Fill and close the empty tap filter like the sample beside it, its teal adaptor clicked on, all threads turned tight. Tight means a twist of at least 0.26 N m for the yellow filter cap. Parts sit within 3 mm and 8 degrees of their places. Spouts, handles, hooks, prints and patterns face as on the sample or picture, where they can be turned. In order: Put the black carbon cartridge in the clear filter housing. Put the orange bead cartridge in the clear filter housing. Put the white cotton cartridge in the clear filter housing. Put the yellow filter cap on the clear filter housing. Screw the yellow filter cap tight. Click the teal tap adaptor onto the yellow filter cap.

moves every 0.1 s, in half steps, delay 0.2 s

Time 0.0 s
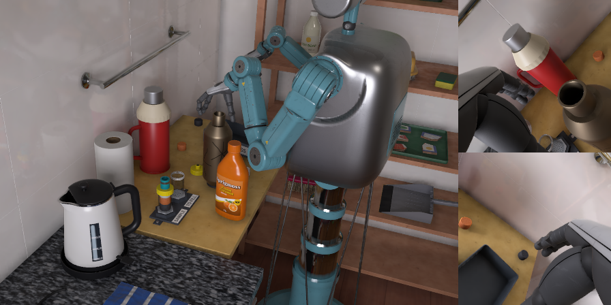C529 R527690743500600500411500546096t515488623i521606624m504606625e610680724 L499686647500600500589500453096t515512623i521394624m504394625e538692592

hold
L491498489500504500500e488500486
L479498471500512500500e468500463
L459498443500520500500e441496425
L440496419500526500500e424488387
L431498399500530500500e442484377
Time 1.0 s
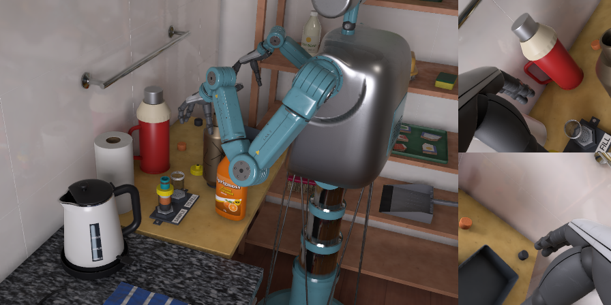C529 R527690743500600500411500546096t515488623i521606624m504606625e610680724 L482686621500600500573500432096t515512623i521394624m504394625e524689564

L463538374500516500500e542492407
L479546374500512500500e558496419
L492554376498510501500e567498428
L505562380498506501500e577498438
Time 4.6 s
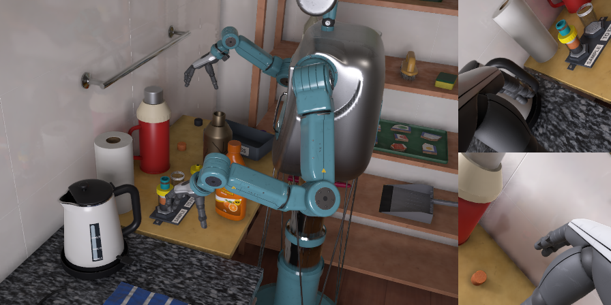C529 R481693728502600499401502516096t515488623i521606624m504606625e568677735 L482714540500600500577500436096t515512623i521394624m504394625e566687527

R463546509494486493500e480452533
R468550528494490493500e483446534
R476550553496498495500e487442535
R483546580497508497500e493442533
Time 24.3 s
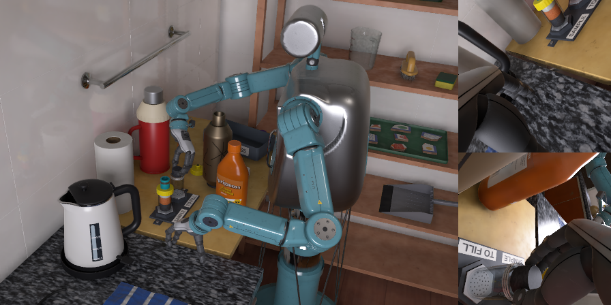C529 R468734634471592475557496418032t515522624i521568626m504569625e518683710 L482744540500600500577500436096t515512623i521394624m504394625e569705515

hold
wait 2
Rt500507499i500495499m500498499
Rt500499500i500499500m500499500
R500500500500498500500i500501500m500501500
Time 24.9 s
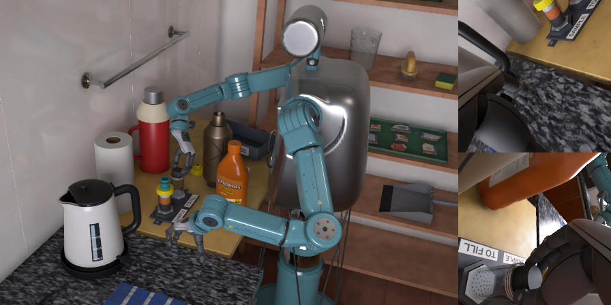C529 R468735634471592475557496418032t515522624i521568626m504569625e518683710 L482744540500600500577500436096t515512623i521394624m504394625e569705515

Rt500499500i500502500m500502500
Rt500499500i500503500m500503500
Rt500498500i500503500m500503500
Rt500493500i500509500m500507500
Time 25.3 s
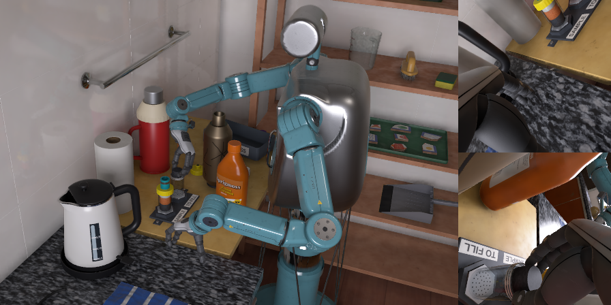C529 R468735634471592475558496419035t515520624i521569626m504570625e518683710 L482744540500600500577500436096t515512623i521394624m504394625e569705515

Rt500495500
Rm500505500
hold
Ri500500499
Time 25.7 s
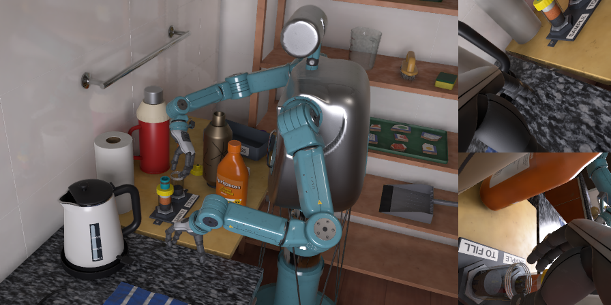C529 R468735634471592475558496419045t515516624i521576626m504576625e518683710 L482744540500600500577500436096t515512623i521394624m504394625e569705515

R502490506502504501500
R502474516505510505500
R505458538505520505500
R507450569502530501500
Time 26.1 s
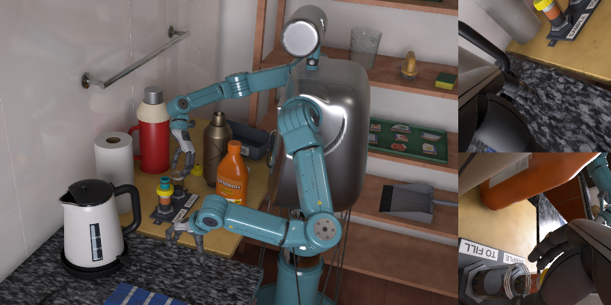C529 R468734635470592476557497418050t515514624i521579625m504579625e518683711 L482744540500600500577500436096t515512623i521394624m504394625e569705515

R509452597503536495500e539466593
R510462614505536488500e544464587
R507476619507536481500e544470573
R504490622507536473500e539480555
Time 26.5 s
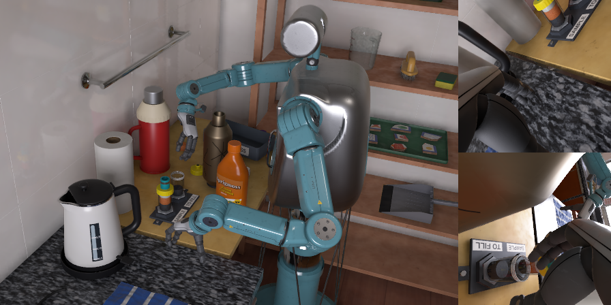C529 R470724652466593487537500407050t515514624i521579625m504579625e524677726 L482744540500600500577500436096t515512623i521394624m504394625e569705515

R500504623506534469500e535486544
R496518624504532470500e528494532
R494532623502528472500e521500521
R492542619501526475500
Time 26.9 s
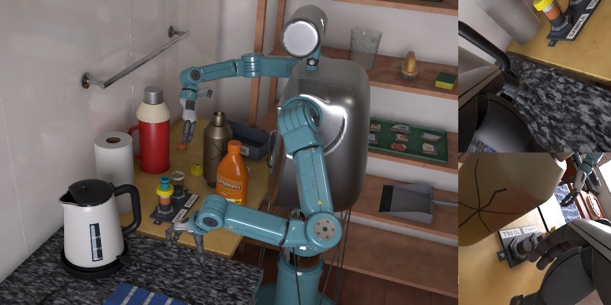C529 R471723678482598498512500401050t515514624i521579625m504579625e532672739 L482744540500600500577500436096t515512623i521394624m504394625e569705515

R491552615500524479500
R487556614501522487500
R483560609501520496500
R481560599502518499500
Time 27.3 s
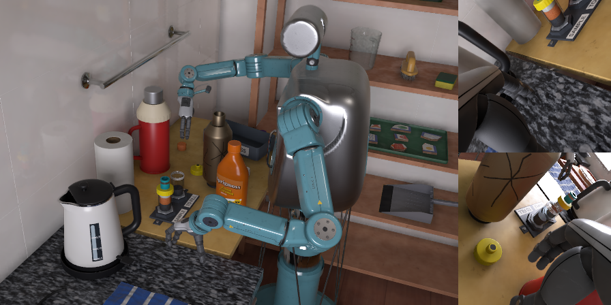C529 R470732703499600499493499400050t515514624i521579625m504579625e536674742 L482744540500600500577500436096t515512623i521394624m504394625e569705515

R479562581502516501500
R478564560502514501500
R484562538502512499500
R490558517502508499500
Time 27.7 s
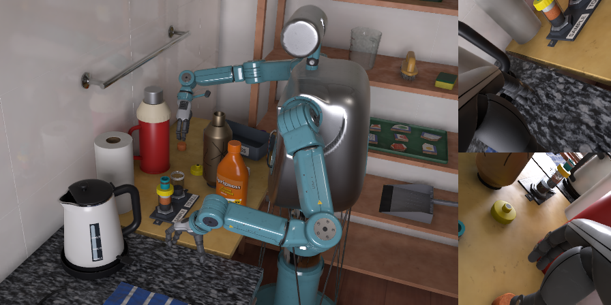C529 R467743721500600499481499402050t515514624i521579625m504579625e535679739 L482744540500600500577500436096t515512623i521394624m504394625e569705515

R495548505502506501500
R498534501
R498520501
R498508501
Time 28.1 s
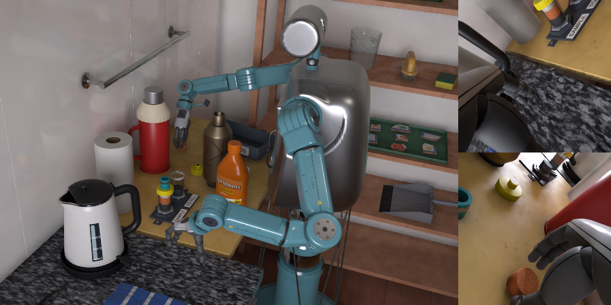C529 R464756726500600500475500403050t515514624i521579625m504579625e529683730 L482744540500600500577500436096t515512623i521394624m504394625e569705515

hold
R500500500
hold
hold
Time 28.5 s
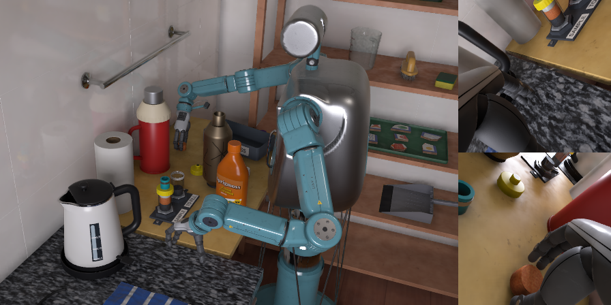C529 R464758726500600500474500403050t515514624i521579625m504579625e527684727 L482744540500600500577500436096t515512623i521394624m504394625e569705515

Rt500503500i500498500m500497500
Rt500505500i500495500m500495500
Rt500505500m500495500
Rt500505500i500496500m500495500
Rt500504500i500496500m500495500
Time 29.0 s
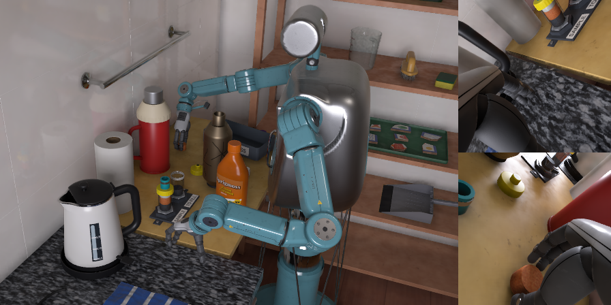C529 R464758726500600500474500403043t515517624i521576625m504575625e528684727 L482744540500600500577500436096t515512623i521394624m504394625e569705515

Rt500504500i500496500m500495500
Rt500504500i500496500m500495500
Rt500499500i500496500m501500500
Rt500499500i500496501m500501500
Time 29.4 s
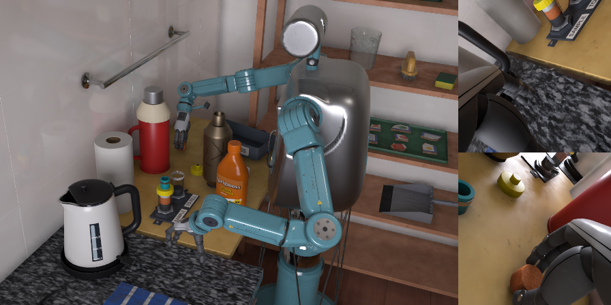C529 R464758726500600500474500403034t515521625i521571625m504570625e528684727 L482744540500600500577500436096t515512623i521394624m504394625e569705515

Rt500504499i499500500m500498499
Rt501510498i500498499m500496499
Rt501511498i500497499
R499496498500498500500t501511498i500495499m500496499
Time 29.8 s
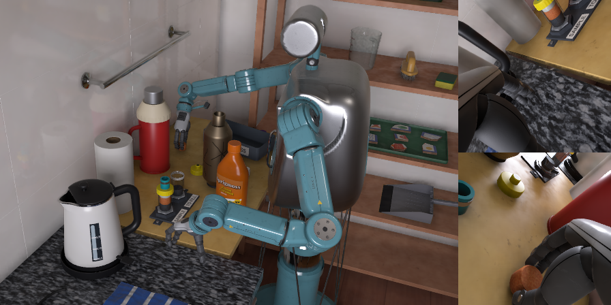C529 R464758726500600500474500403034t515521624i521569626m504570625e528684727 L482744540500600500577500436096t515512623i521394624m504394625e569705515

R502480491500496500500i500494499m500495499
R505462482500494500500e529482550
R514446461500488500500
R522436438500484500500t500511498
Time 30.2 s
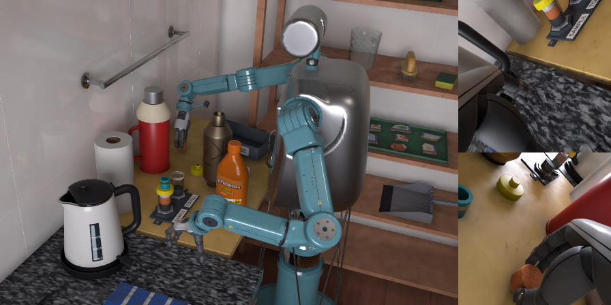C529 R464755725500600500476500403032t515523624i521569625m504570626e529684729 L482744540500600500577500436096t515512623i521394624m504394625e569705515

R528430417498482501500
R531432404498482499500t500512497i499493498m500495498
R530434396499482498500t501514497i499492498m500494498
R529438390500482500500
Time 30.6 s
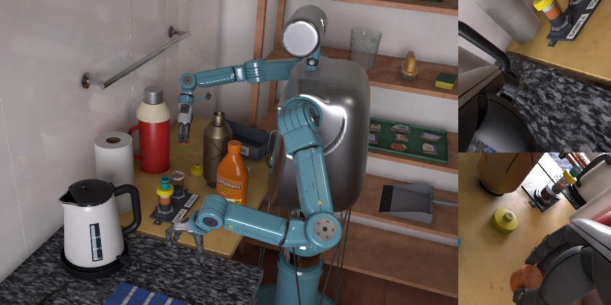C529 R469742711500600500487500401031t515523624i521569625m504570626e537679740 L482744540500600500577500436096t515512623i521394624m504394625e569705515

R524442389498484501500m501494498e484476494
R519446386498484499500t500513497i500493498m501495498
R510454383498488499500m501494498
R503462379498490501500t500510498i500495499m500496499
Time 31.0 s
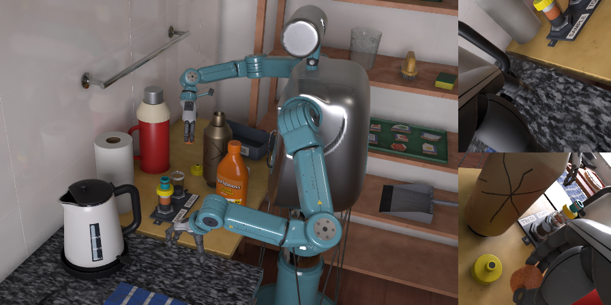C529 R475729688500600501499501400031t515523624i521569625m504569625e536674742 L482744540500600500577500436096t515512623i521394624m504394625e569705515

R492472377498490501500e445490439
R482482378500490500500e441490423
R477492382500486500500e441496409
R474500389500480500500m500495498e446500399
